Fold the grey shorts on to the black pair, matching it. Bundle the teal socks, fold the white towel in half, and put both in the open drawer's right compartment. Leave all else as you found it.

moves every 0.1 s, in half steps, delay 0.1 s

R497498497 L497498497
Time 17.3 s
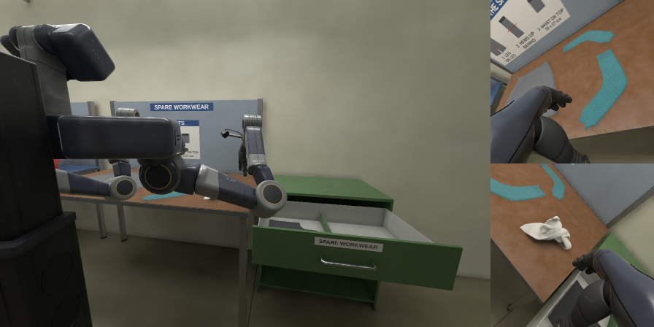C510 R498545455500600500484500599096t515488623i521606624m504606625r487607622l472604602e516549377 L377538475500600500516500401096t515512623i521394624m504394625r487393622l472396602e381555414

R497494497 L499494498
R499482498e500484500 L499482498e500484500
R499466498e500468500 L497468497e500468500
R497454497e500458503 L497454497e500456500
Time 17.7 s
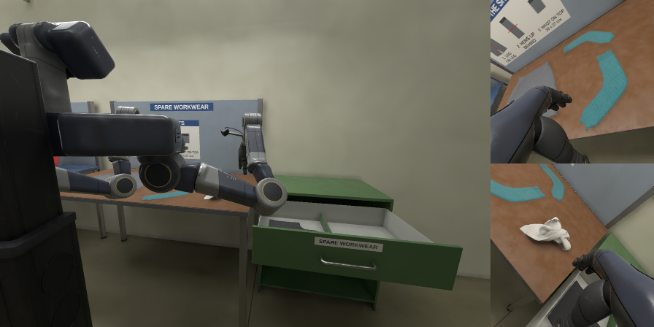C510 R498541455500600500484500599096t515488623i521606624m504606625r487607622l472604602e517545377 L377534475500600500516500401096t515512623i521394624m504394625r487393622l472396602e381551415

R499446496e501452504 L497446497e500450503
R499448498e501452504 L497448497e500450503
R499456498e500458500 L499458498e502460499
R499460498e500462500 L500462497e502462499
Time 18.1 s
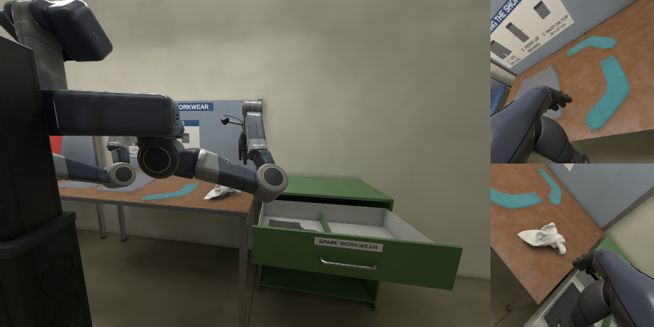C510 R498530455500600500484500599096t515488623i521606624m504606625r487607622l472604602e517535378 L377524475500600500516500401096t515512623i521394624m504394625r487393622l472396602e381540415

R497460497e500462500 L499462496e500462500
R497460497e500462500 L497460497e500462500
R497462497e500464500 L497462497e500462500
R497470497e499470498 L497470497e500470497
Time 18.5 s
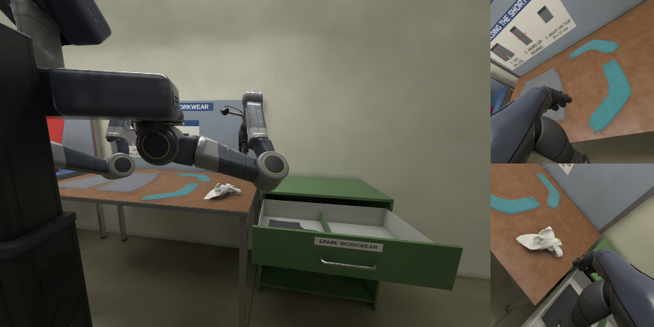C510 R498522455500600500484500599096t515488623i521606624m504606625r487607622l472604602e517526378 L377515475500600500516500401096t515512623i521394624m504394625r487393622l472396602e381532415

R499484498e497484497 Le499484496
L499496498
hold
hold
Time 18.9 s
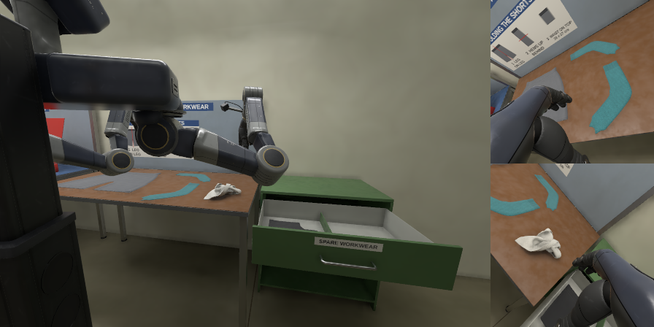C510 R498520455500600500484500599096t515488623i521606624m504606625r487607622l472604602e516524377 L377514475500600500516500401096t515512623i521394624m504394625r487393622l472396602e381530414

hold
hold
B502501501
B506503502
B511506503
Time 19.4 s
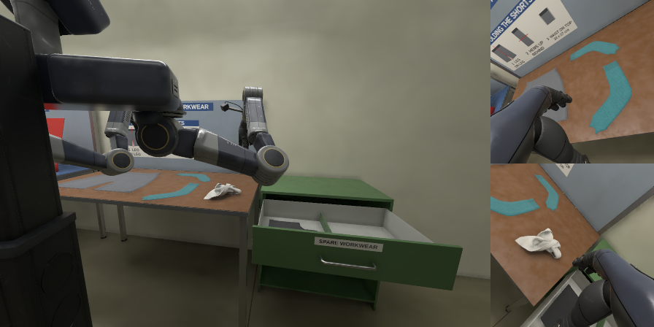C510 R498520455500600500484500599096t515488623i521606624m504606625r487607622l472604602e516524378 L377513475500600500516500401096t515512623i521394624m504394625r487393622l472396602e381530415

B515509504
B520512506
B525514507
B529517509
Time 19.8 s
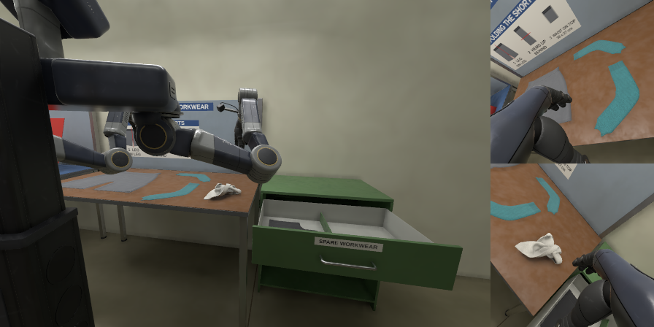C510 R491520462500600500483500599096t515488623i521606624m504606625r487607622l472604602e511524385 L370513480500600500517500401096t515512623i521394624m504394625r487393622l472396602e375530420

B533519510
R497498497 B537521511
B541523512
B544526513
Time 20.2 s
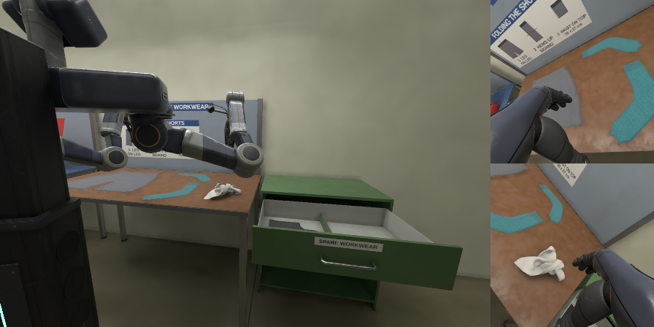C510 R477520478500600500480500598096t515488623i521606624m504606625r487607622l472604602e499524402 L356513493500600500520500402096t515512623i521394624m504394625r487393622l472396602e363530433

B548528514
B551529515
B553530516
B555532516
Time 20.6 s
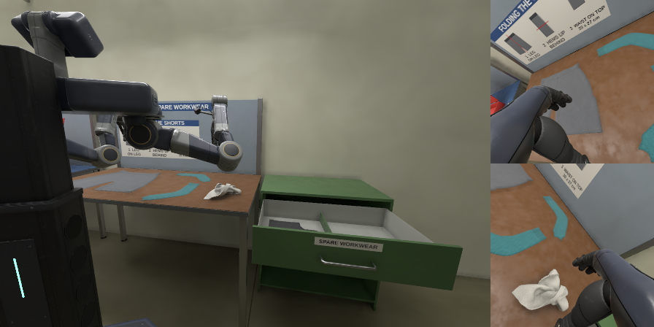C510 R456520500500600500476500597096t515488623i521606624m504606625r487607622l472604602e481524425 L334513509500600500524500403096t515512623i521394624m504394625r487393622l472396602e343530450

B557533517
B559534517
B560535518
B561536518
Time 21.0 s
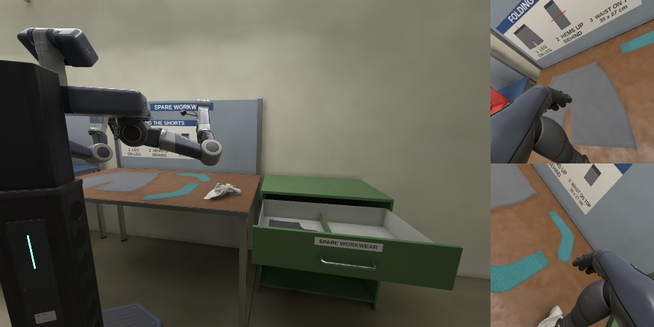C510 R426520529500600500470500595096t515488623i521606624m504606625r487607622l472604602e452524458 L303513531500600500530500405096t515512623i521394624m504394625r487393622l472396602e313530475

B562536519
B562536519
B561536518
B561536518
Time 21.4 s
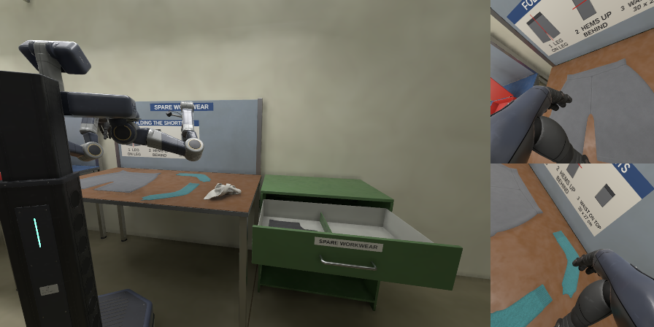C510 R394520555500600500465500594096t515488623i521606624m504606625r487607622l472604602e425524486 L272513550500600500536500407096t515512623i521394624m504394625r487393622l472396602e285530494

B560535518
B559534517
B557533517
B555532516
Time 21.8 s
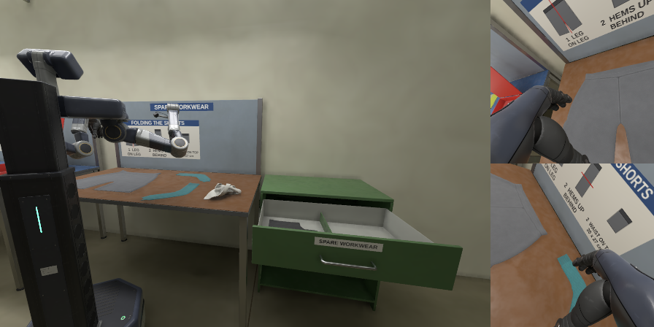C510 R363520578500600500460500591096t515488623i521606624m504606625r487607622l472604602e398524511 L241513567500600500541500409096t515512623i521394624m504394625r487393622l472396602e257530511

B553531516
B550529515
B547527514
B544525513
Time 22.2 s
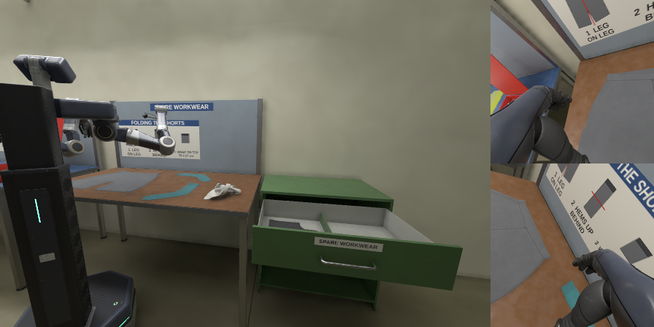C510 R338520595500600500456500590096t515488623i521606624m504606625r487607622l472604602e379524526 L216513578500600500544500410096t515512623i521394624m504394625r487393622l472396602e239530522

B541523512
B537521511
B533519510
B528516508
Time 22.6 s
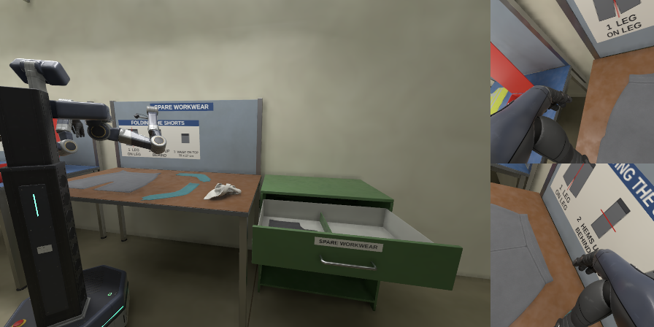C510 R315520609500600500452500588096t515488623i521606624m504606625r487607622l472604602e359524542 L194513588500600500548500412096t515512623i521394624m504394625r487393622l472396602e219530532

B524514507
B520511506
B515509505
B510506503
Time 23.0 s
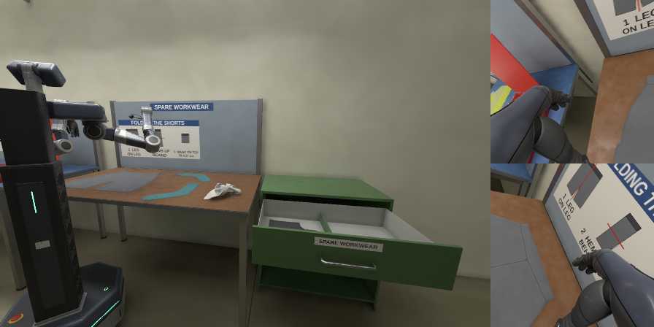C510 R300520617500600500450500587096t515488623i521606624m504606625r487607622l472604602e344524552 L180513593500600500550500413096t515512623i521394624m504394625r487393622l472396602e205530538

B506503501
hold
hold
hold
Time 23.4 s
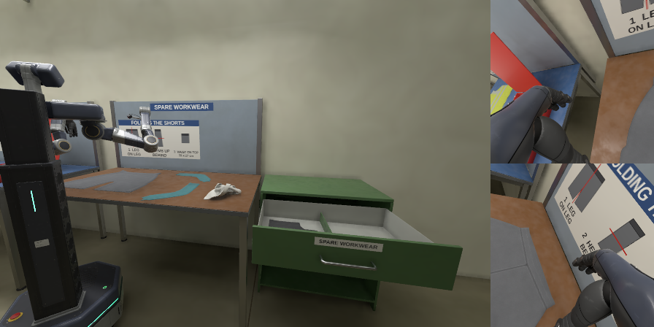C510 R297520619500600500450500587096t515488623i521606624m504606625r487607622l472604602e343524553 L177513594500600500550500414096t515512623i521394624m504394625r487393622l472396602e203530539

hold
hold
hold
L499496498501502502500
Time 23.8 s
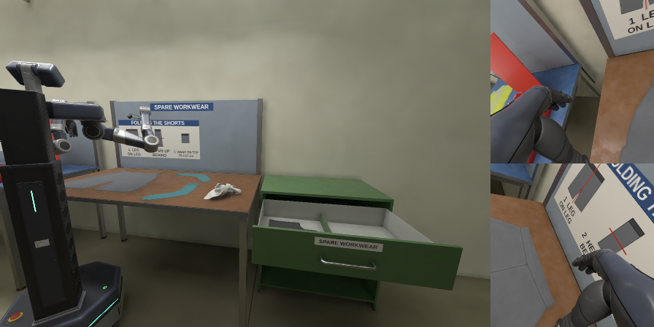C510 R297520619500600500450500587096t515488623i521606624m504606625r487607622l472604602e343524553 L177513594500600500550500414096t515512623i521394624m504394625r487393622l472396602e203530539

L500492500503508503500
L498486504503512507500e481498505
L494484508506516511500e468504505
L490482510506522513500e464502506
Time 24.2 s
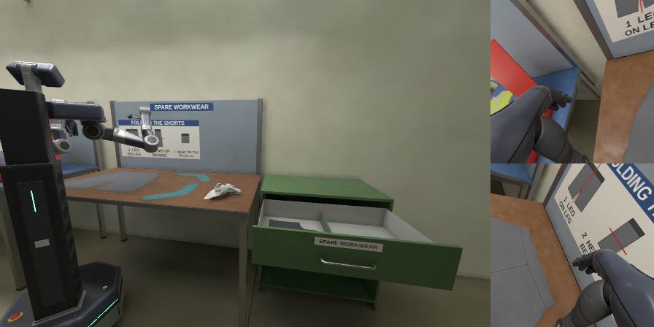C510 R298520619500600500450500587096t515488623i521606624m504606625r487607622l472604602e343524553 L177511595496600502544503410096t515512623i521394624m504394625r488393622l472396602e199530540

L492480512507528518500e461502506
L494478512506532521500e453502505
L494480512506536523500e446502503
L494484512504542527500e439502501
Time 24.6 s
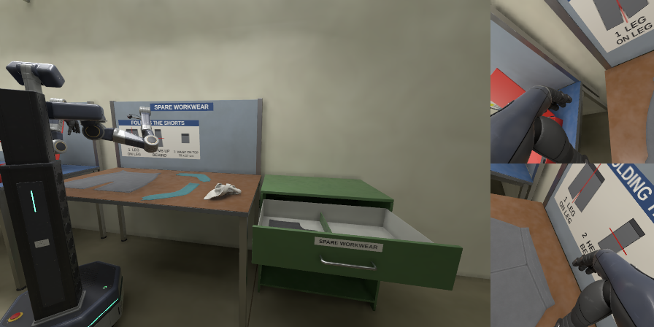C510 R297520619500600500450500586096t515488623i521606624m504606625r487607622l472604602e343524553 L175507599482598509522512403096t515512623i521394624m504394625r488393622l472396602e189530541

L498490510501546530500e433504497
L499496508500548531500e428502494
L501506507495550532500e424502489
L501520504491552533500e421500485
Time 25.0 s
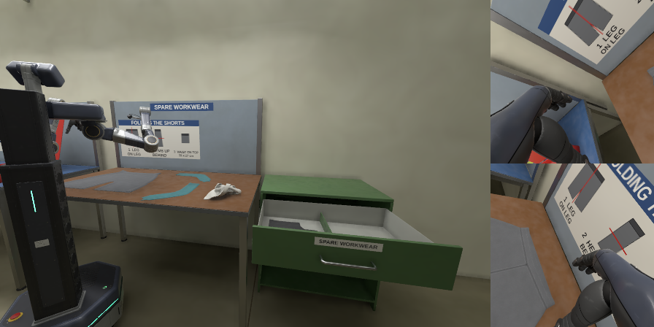C510 R297520619500600500450500587096t515488623i521606624m504606625r487607622l472604602e343524553 L174505602466593517489514402096t515512623i521394624m504394625r487393622l472396602e178531541

L502534499487554534500e421502479
L501546492484556531500e420502472
L500558484479556528500e418500466
L497570477475556523500e422500461
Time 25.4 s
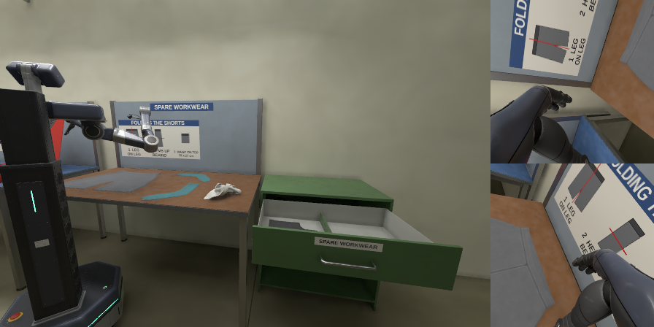C510 R297520619500600500450500587096t515488623i521606624m504606625r487607622l472604602e343524553 L174512603452584526448496415096t515512623i521394624m504394625r488393622l472396602e160531536

L495580468473556517500e425502455
L494588458470554511500e427500451
L494592448469550507500e433498449
L492590439467548501500e439496447
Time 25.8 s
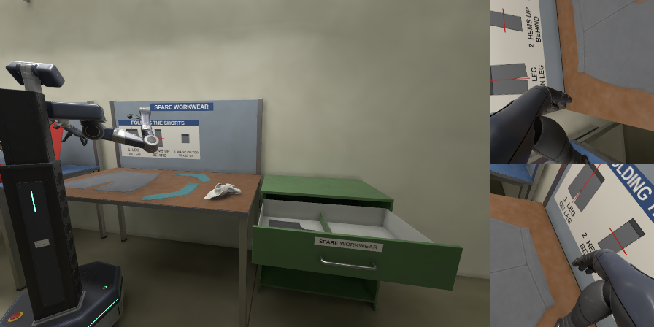C510 R297520619500600500450500587096t515488623i521606624m504606625r487607622l472604602e343524553 L173532596452582530418469451096t515512623i521394624m504394625r487393622l472396602e139531524

L491586432467544494500e445496445
L490580428469538487500e452500444
L493574425470534483500e457500444
L498564424472530479500e463496448
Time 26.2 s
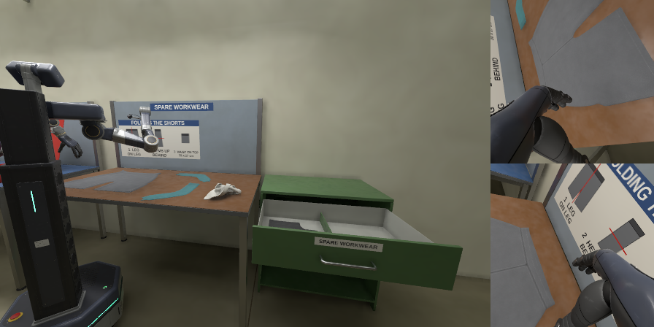C510 R297520619500600500450500587096t515488623i521606624m504606625r487607622l472604602e343524553 L172552581465591522406467488096t515512623i521394624m504394625r487393622l472396602e128530511

L499554426474524477500e468494451
L501544432478518476500e473496455
L502534439481514477500e478496461
L503526446485512479500e483496467
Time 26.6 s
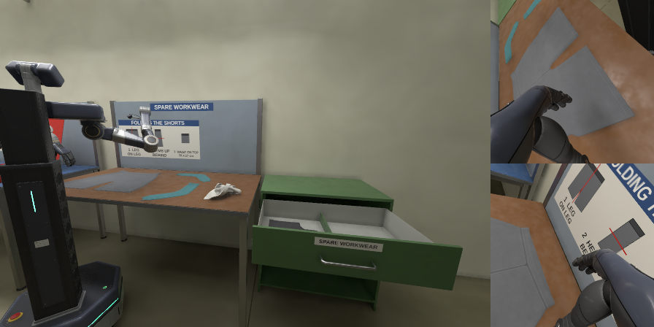C510 R297520619500600500450500587096t515488623i521606624m504606625r487607622l472604602e343524553 L173563565484598510402483510096t515512623i521394624m504394625r487393622l472396602e122529500

L502520455488508482500e486496470
L504514463490506485500e491500476
L503510472493504488500e495500484
L500506482495502491500e497500490
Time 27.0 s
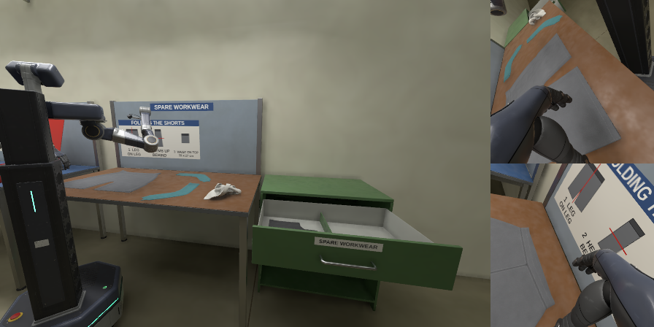C510 R297520619500600500450500587096t515488623i521606624m504606625r487607622l472604602e343524553 L174568556497600502401497517096t515512623i521394624m504394625r487393622l472396602e119529494

L501502492
hold
hold
hold
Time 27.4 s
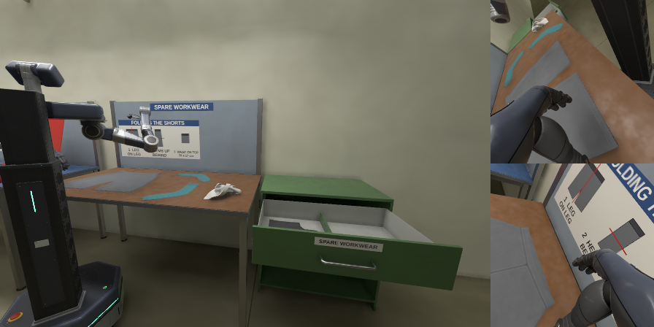C510 R297520619500600500450500587096t515488623i521606624m504606625r487607622l472604602e343524553 L175568554500600500402500517096t515512623i521394624m504394625r487393622l472396602e119529494

hold
hold
L499498496
L498498494
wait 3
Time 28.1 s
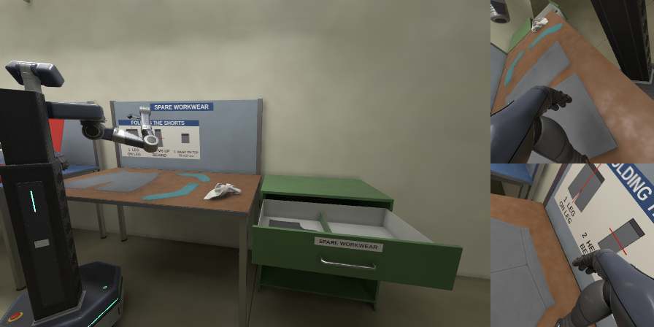C510 R297520619500600500450500587096t515488623i521606624m504606625r487607622l472604602e343524553 L174568554500600500402500517096t515512623i521394624m504394625r487393622l472396602e119529493

R479502506500496500500t500508501i500492501m500492500r500492500l500494503 Lt500492501i500508501m500508500r500508500l500506503
R457506517500490500500t500512501i500488501m500488500r500488500l500491505 Lt500489501i500512501m500512500r500512500l500509505
R435514527500484500500t500512501i500487501m500488500r500488500 Lt500488501i500513501m500512500r500512500
R421518533500482500500t500512500i500489500m500488500r500488500l501494503 L499502498t500488500i500511500m500512500r500512500l501506503
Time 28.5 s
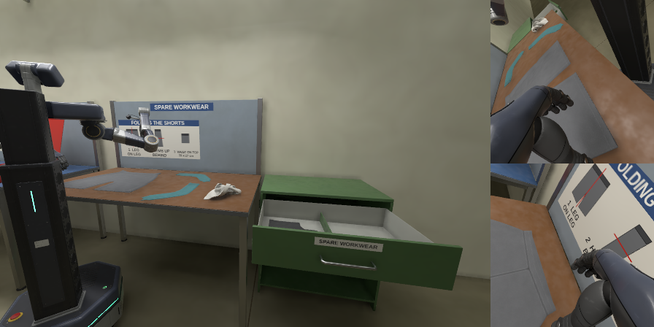C510 R289522623500600499444500583080t515499624i521594626m504595625r488595622l472597606e340524559 L174568554500600500402500517081t515501624i521406626m504405625r488404622l472403606e119529493

R420522534500480500500t500512500i500489500m500488500r500488500l501491503 L500504497t500488500i500511500m500512500r500512500l501509503
R423524535503480500500t500512500i500490500m500488500r500488500l501490502e467498548 L499504496t500488500i500510500m500512500r500512500l500510502
R426528532503480500500t500506500i500494500r500493500l500491501e469502541 L499504496t500498500i500501500m500504500r500506500l500508501
R429530530501480502500t500509500i500496500m500498500r500495500l499495499 L501504494t500490500i500504500m500502500r500505500l499505499
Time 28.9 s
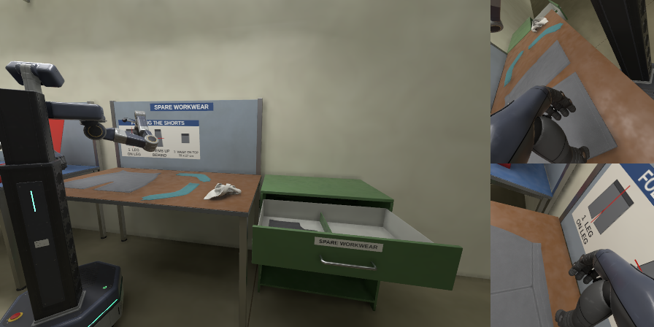C510 R272528631500600500432500573054t515512624i521581626m504581625r488581622l473584611e333524570 L174569554500600500402500517056t515489624i521418626m504418625r488418622l473417611e119530493

R430534528500480500500t500501500i500497500m500497500r500497500l499503499 L502504496t500499500m500503500l499495498
R433536529500480500500t500503500i500496500m500496500r500497500l499499499 L500506497t500497500i500505500m500505500r500504500l499503498
R437538528501480502500t501509499i500494499m500496499l500497500 L497508497t500499500i500501500m500501500l500502499
R441540525503480500500t502524495i500487497m500493498 L499508496t501483497i500508499m500503499l500504500
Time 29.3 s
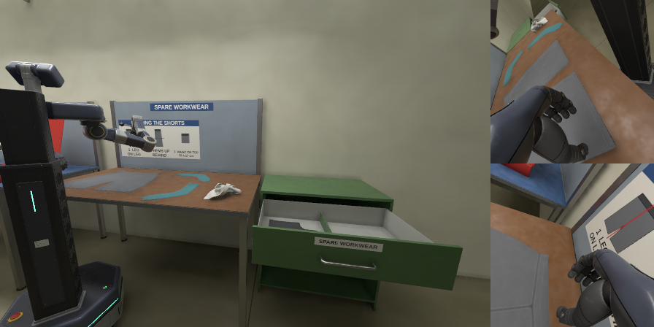C510 R257536638500600499421501561044t515518624i521576625m504577625r488578622l472581609e324527578 L174571553500600500402500517049t515486625i521421626m504421625r488422622l472420609e119531493

R442542524503480500500t500499500i500501500m500499500l500498500e463508525 L500508497t500498500i500502500m500502500l500501500
R445542524501480502500i500504501m500501501 L500510497t500492499i500506499m500505499
R449544523500480500500 L499512496t499507501i500498500m500501500
R451546522500480500500i500502500 L499512496
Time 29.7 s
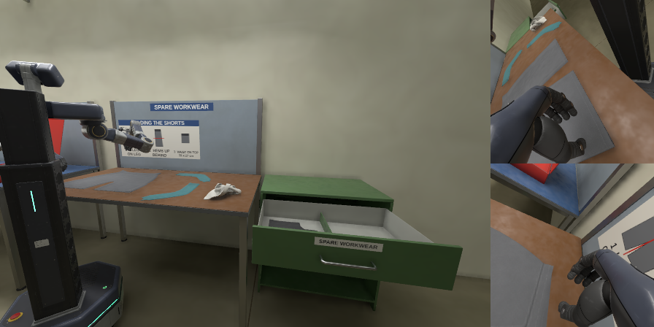C510 R244546644500600499412501548043t515518624i521576625m504576625r488578622l472579610e315529583 L174573553500600500402500517037t515478624i521426625m504425625r488423622l472421609e120532492

R455548521501480502500 L500510497
R458550518501480502500 L500512497498500501500
R461550519503480500500 L502514496
R463552517503480500500 L502514496
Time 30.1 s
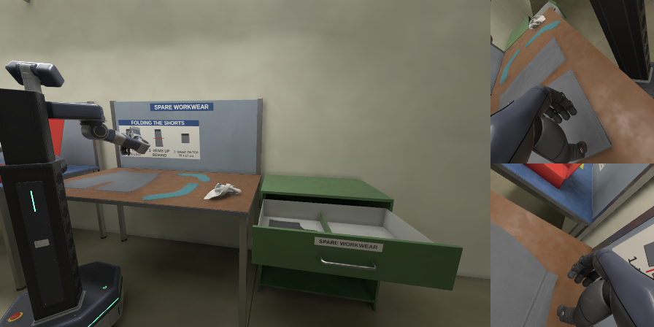C510 R235558649500600500406500534045t515517624i521577625m504576625r488578622l472579610e306532587 L174576553499600499402500517044t515483624i521424625m504424625r488423622l472421609e120533492

R466552515500482500500e463504515 L499514496
R469552515500484500500 L499516496e500504497
R473556514501488502500 L502522496e502504499
R474564513501492502500 L502528496
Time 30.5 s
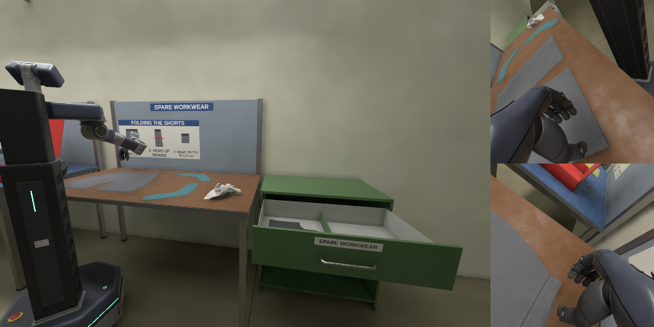C510 R228568653500600500403500523045t515517624i521577625m504576625r488578622l472579610e300533589 L174579553500600500402500517044t515483624i521424625m504424625r488423622l472421609e120534491

R479572512502494499500 L502536496
R480572511502496499500 L501538494
R485558507500496500500 L499532496
R491538502 L500522497
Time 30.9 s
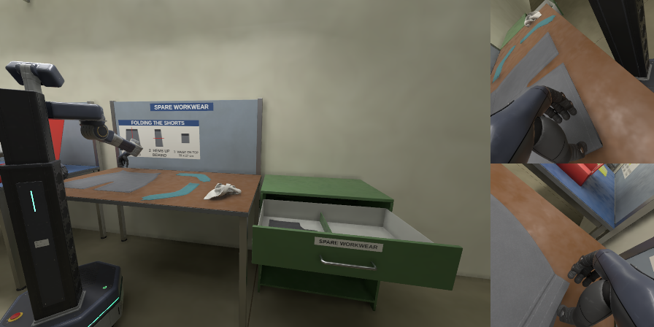C510 R224584656500600500402500518045t515517624i521577625m504576625r488578622l472579610e292537589 L174587552500600499402500517044t515483624i521424625m504424625r488423622l472421609e122538490

R497518500
hold
hold
hold
hold
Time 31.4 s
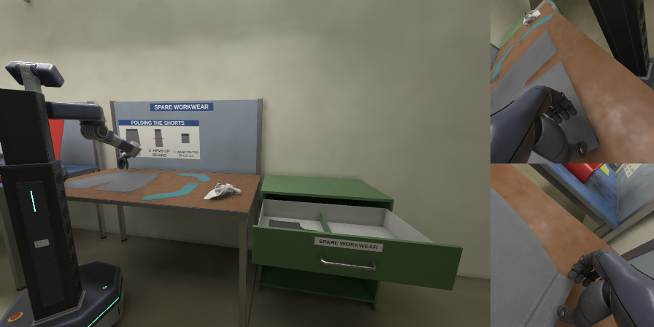C510 R223588656500600500402500518045t515517624i521577625m504576625r488578622l472579610e289538589 L175589552500600500402500517044t515483624i521424625m504424625r488423622l472421609e122539489

hold
R500496497
R501496494
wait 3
L502502499
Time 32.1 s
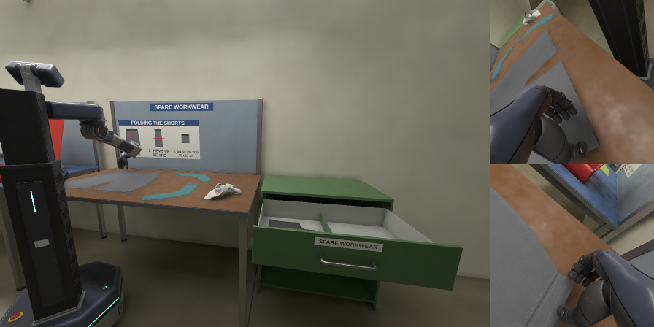C510 R223588656500600500402500518045t515517624i521577625m504576625r488578622l472579610e290538589 L175589552500600500402500517044t515483624i521424625m504424625r488423622l472421609e122539489

R500502497 L502506499
R500506497 L500506497
R500506497 L500506497
R499506498 L500506497
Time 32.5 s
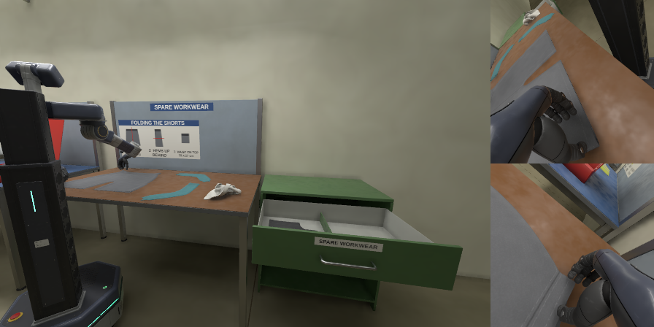C510 R223589656500600500402500518045t515517624i521577625m504576625r488578622l472579610e289539589 L175591552500600499402500517044t515483624i521424625m504424625r488423622l472421609e123540489

R499506498 L500506497
R500506497501498502500 L500508500
R502504499 L500508500
R502506499 L500506497502500499500
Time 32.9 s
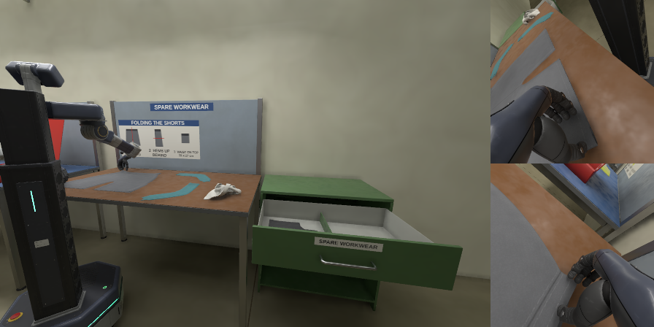C510 R223591656499600500401500517045t515517624i521577625m504576625r488578622l472579610e289539589 L175593552500600499402500517044t515483624i521424625m504424625r488423622l472421609e123540489

R500506497 L500506497
R500506497 L502506499
R500506497 L502506499
R500506497 L500506497e498496504
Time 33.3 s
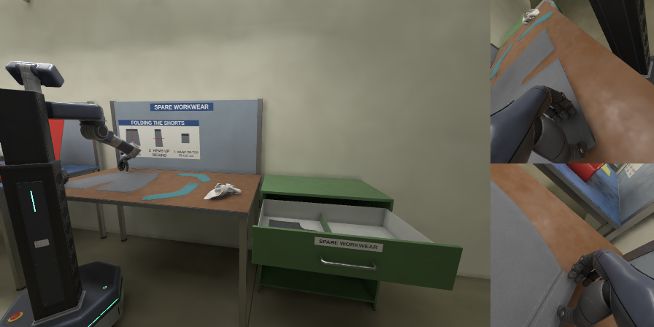C510 R223593656499600500401499517045t515517624i521577625m504576625r488578622l472579610e288540588 L175594552500600500402500517044t515483624i521424625m504424625r488423622l472421609e123541489

R500506497 L500506497
R500506497 L500506497
R500506497 L500508497
R500506497 L499510498m500499501
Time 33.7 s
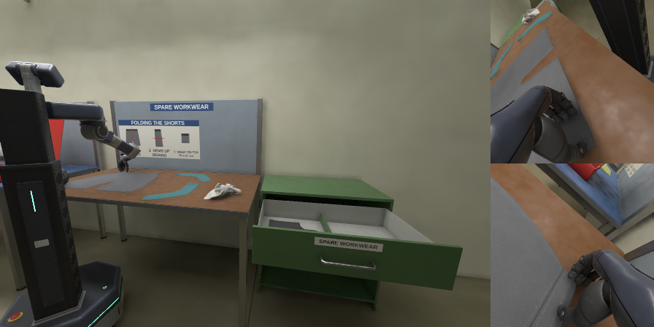C510 R223594656499600500401499517045t515517624i521577625m504576625r488578622l472579610e288541588 L175595552501600500401501517044t515483624i521424625m504424625r488423622l472421609e123541489

R500496497 L499498498
Li500499501
hold
hold
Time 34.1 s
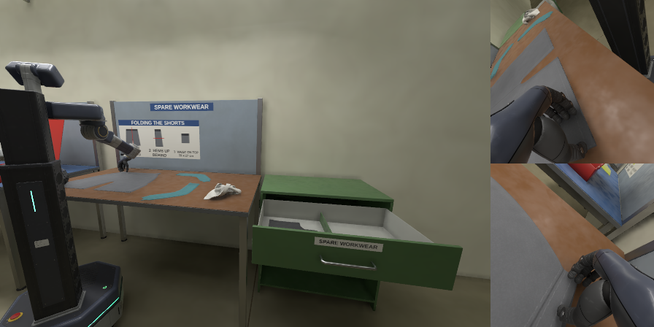C510 R223594656500600500401500517045t515517624i521577625m504576625r488578622l472579610e288541588 L175595552500600500401500517045t515483624i521423625m504423625r488423622l472421609e123541489

hold
Lm500499500
R500500497 L500502497
R499502498 L500504497
R499504498
R500504497 L500504497i500499500
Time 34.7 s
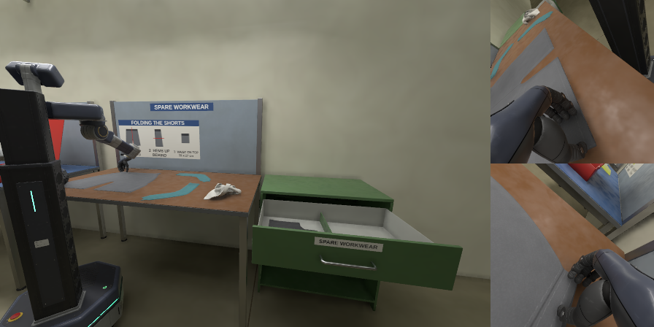C510 R223594656500600500401500517045t515517624i521577625m504576625r488578622l472579610e288541588 L175595552500600500401500517045t515483624i521424626m504423625r488423622l472421609e123541489

R500506497 L500506497
hold
hold
R502506499t500501500m500501500 Li501498500m499498501
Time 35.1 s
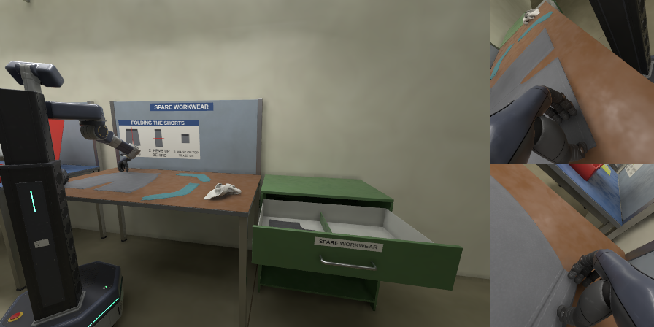C510 R223595656500600500401500517045t515517624i521577625m504576625r488578622l472579610e288541588 L175595552501600500401501517045t515483624i521424625m504424625r488423622l472421609e123541489

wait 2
L502506499m500498501
Rt499501500
hold
Rm500501501
Ri500500501
Li501498500
hold
Rt500505500i500494500m500495500r500495500l500496500 Lt500495500i500503500m500504500r500505500l500505500
Ri500493499
Ri500493499m500495500r500495500l500496500 Lt500495500i500504500m500505500r500505500l500505500
